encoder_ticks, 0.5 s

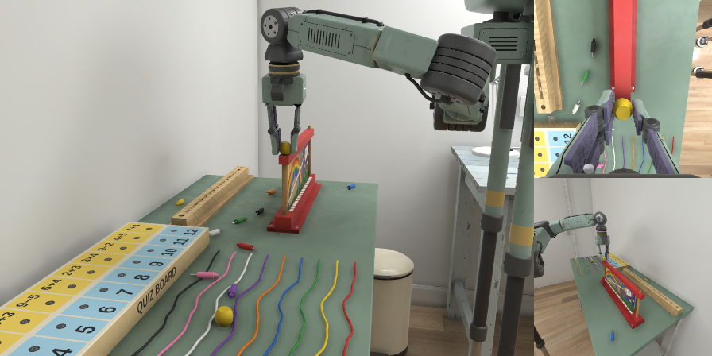R joints -86 103 71 115 -116 -97 56, 596 154 954, 0 -12 -99, -100 0 0, 24. Torso joints 610. Base. Camera 395 1236 1145, 21 -95 -23, -98 -22 0
1066,3218,2861,3356,730,945,2691,24,610,0,0,2048

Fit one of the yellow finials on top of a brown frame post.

1073,3239,2857,3360,735,939,2679,33,610,0,0,2048
